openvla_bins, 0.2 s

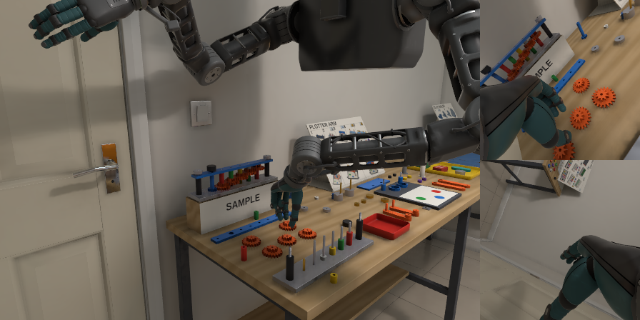R -324 -229 627, -86 40 32, -16 37 -91, 96, tips 15 -12 123, 21 106 124, 4 106 125, -13 107 122. L 129 159 903, -2 98 22, 35 21 -91, 33, tips 15 -23 124, 24 -71 125, 6 -71 125, -10 -40 66. Base. Camera 451, -2 -97 -23

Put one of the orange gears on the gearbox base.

128 128 128 128 128 128 255 128 128 128 128 128 128 128 128 128 128 128 128 94 133 140 129 129 125 89 128 128 128 128 128 128 128 128 128 128 128 128 128 128 128
